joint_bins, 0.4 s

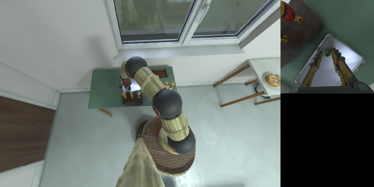R joints -44 48 39 69 0 24 73, 470 426 32, 1 0 -100, 47 88 0, 36. Torso joints 378. Base. Camera 34 210 1082, 35 6 -93, 18 -98 0

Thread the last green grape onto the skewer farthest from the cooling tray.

128 129 128 127 128 128 128 35 128 128 128 128
